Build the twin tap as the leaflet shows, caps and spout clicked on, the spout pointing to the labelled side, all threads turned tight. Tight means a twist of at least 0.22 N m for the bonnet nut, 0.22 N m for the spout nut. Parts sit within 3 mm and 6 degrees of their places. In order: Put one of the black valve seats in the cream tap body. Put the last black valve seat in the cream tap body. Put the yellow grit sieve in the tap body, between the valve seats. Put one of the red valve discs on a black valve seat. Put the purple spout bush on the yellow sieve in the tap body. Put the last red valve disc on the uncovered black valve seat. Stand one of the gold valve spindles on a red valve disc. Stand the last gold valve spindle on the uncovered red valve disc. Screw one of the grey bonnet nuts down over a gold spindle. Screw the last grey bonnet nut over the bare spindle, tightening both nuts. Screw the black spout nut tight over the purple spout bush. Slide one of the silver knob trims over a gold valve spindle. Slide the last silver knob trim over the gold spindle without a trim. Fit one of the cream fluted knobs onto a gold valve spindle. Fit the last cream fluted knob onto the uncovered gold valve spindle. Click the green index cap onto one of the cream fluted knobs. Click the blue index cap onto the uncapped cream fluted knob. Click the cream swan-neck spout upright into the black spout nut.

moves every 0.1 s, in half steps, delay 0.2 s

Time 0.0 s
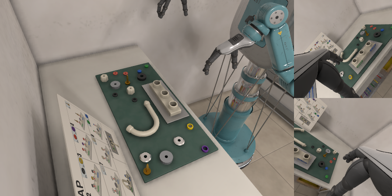C544 R533588481500600500403500476096t515488623i521606624m504606625e558556559 L573607409500600500597500524096t515512623i521394624m504394625e642612398

hold
B504501503
B515505511
B529511521
B541516530
B549519536
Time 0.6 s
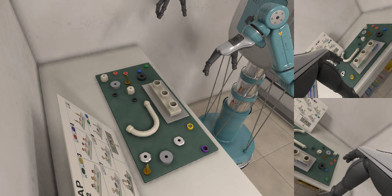C544 R530588477500600500403500474096t515488623i521606624m504606625e555556556 L571607406500600500597500526096t515512623i521394624m504394625e640612396

B552520538
B551520537
B545518534
B535513527
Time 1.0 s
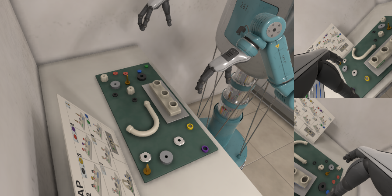C544 R511588448500600500407500463096t515488623i521606624m504606625e529556532 L560607383500600500593500536096t515512623i521394624m504394625e631612383

B522508517
B509503506
hold
hold
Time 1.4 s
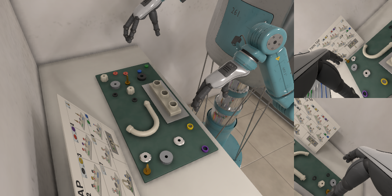C544 R501588429500600500410500457096t515488623i521606624m504606625e510556511 L554608367500600500590500543096t515512623i521394624m504394625e624612371

hold
hold
hold
hold
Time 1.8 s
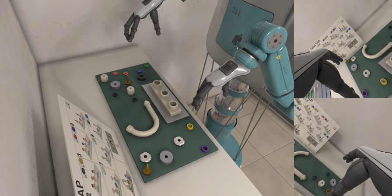C544 R501588430500600500410500457096t515488623i521606624m504606625e510556512 L555607368500600500590500543096t515512623i521394624m504394625e624612371

hold
R500512500e504534493 L500512500e499512504
R499530499e507576487 L500528500e498530509
R499544499e508598483 L499544499e496544513
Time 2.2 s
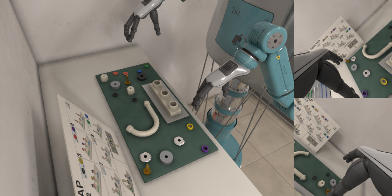C544 R501588430500600500410500457096t515488623i521606624m504606625e510556512 L555607368500600500590500543096t515512623i521394624m504394625e624612371

R499548499e509598481 L496552499501500499500e495550520
R500548500e509594481 L496554499e496548516
R501538501e509586478 L497544500500500497500e490544505
R501520501e507568477 L499526499e489530498
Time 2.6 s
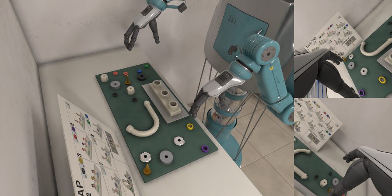C544 R501596430500600500410500457096t515488623i521606624m504606625e512575508 L554616368501600501590499543096t515512623i521394624m504394625e624621374

Re508538483
hold
hold
hold
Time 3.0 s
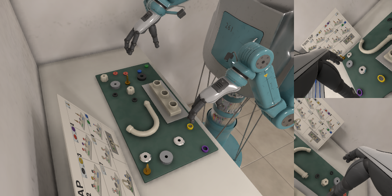C544 R501601430500600500410500457096t515488623i521606624m504606625e514589504 L554622368502600501590498543096t515512623i521394624m504394625e622627374

hold
L500502500m500501500
Li498500500m500515500
Li496500500m500547485
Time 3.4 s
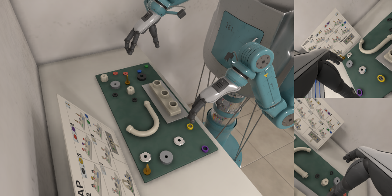C544 R501601430500600500410500457096t515488623i521606624m504606625e514589504 L554622368502600501590498543096t515512623i521394624m504394625e622627374

Li495500500m501556465
Li496500500m502544453
Lm502520463
hold
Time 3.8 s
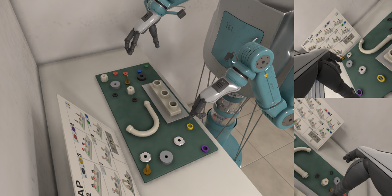C544 R501601430500600500410500457096t515488623i521606624m504606625e514589504 L554622368502600501590498543082t515512623i518394624m504437612e623627374

Lm501502493
Lm500500498
Rm500499500
Ri498500500m500485500
Ri496500500m500453485
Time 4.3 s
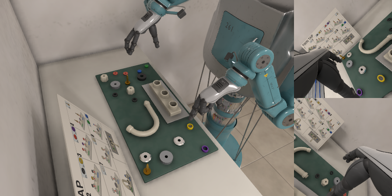C544 R501601430500600500410500457096t515488623i521606624m504606625e514589504 L554622368502600501590498543072t515512623i516395624m506457575e623627374

Ri495500500m501444465
Ri496500500m502456453
Rm502480463
Rm501494481
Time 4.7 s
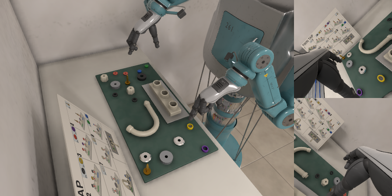C544 R501601430500600500410500457081t515488623i518606624m504563612e514589504 L554622368502600501590498543072t515512623i516395624m506456575e623627374

hold
Rm500500498
Rm500500499 L496500502
L481500509501506501500
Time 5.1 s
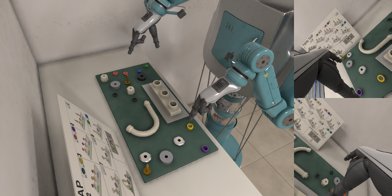C544 R501601430500600500410500457071t515488623i516605624m506544576e514589504 L554622368502600501590498543072t515512623i516395624m506456575e623627374

L453500522502516504500e474492487
L425500537500526506500e456486474
L403500552502532507500e439478469
L390500564502536507500e428470466
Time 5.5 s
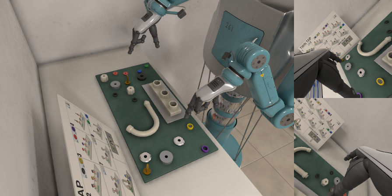C544 R501601430500600500410500457072t515488623i516605624m506544575e514589504 L551622369501600501592498540072t515512623i516395624m506456575e620626373

L386502572500538506500e422462464
L393506570500536503500e422454461
L404512561500532500500e428450464
L418514545500526500500e436448466
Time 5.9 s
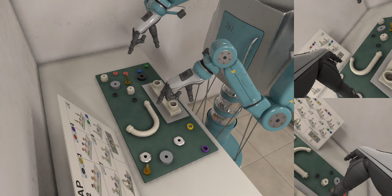C544 R501601430500600500410500457071t515488623i516605624m506543575e514589504 L530622381498600501599502517072t515512623i516395624m506456575e605620366

L435514530500518500500e448452471
L451512518499510499500e461460478
L468508508499506499500e474472487
L483502501e488486492
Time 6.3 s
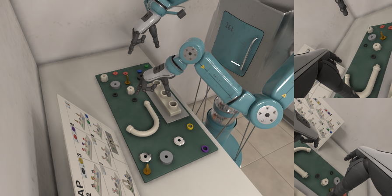C544 R501601430500600500410500457071t515488623i516605624m506543575e514589504 L509625393499600500600501495072t515512623i516395624m506456575e590609359

L494500500
hold
hold
L500500500
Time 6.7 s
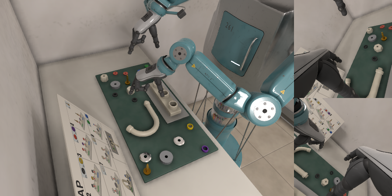C544 R501601430500600500410500457071t515488623i516605624m506543575e514589504 L505626394500600499600500492072t515512623i516395624m506456575e587605358

R494506500500498500500t500505501i500490501 L499504501t500495501i500510501
R484518499500494500500t500510501i500485501e498490523 L495512509t500490501i500515501
R470532500500492500500t500511501i500484497e499486534 L492520517t500489501i500516497
R462542500500488500500t500511500i500487489 L491524522t500489500i500513489
R457552499500486500500t500511495i500487483 L490530526t500489495i500513483
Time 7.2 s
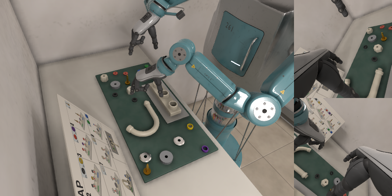C544 R500603430500600500411500455062t515492624i516596625m506543575e514588506 L504628395500600500600500492063t515508624i516404625m506456575e587606358

R455554499500484500500t500512487i501490486 L487534529t500488487i501511486
R455556499499484501500t500512483i501490492e516520521 L486536530t500488483i501510492
R457556499499486501500t500509486i500497498e515522516 L484536532t500491486i500503498
R459558500500486500500t500507494 L486536530t500493494i500501500
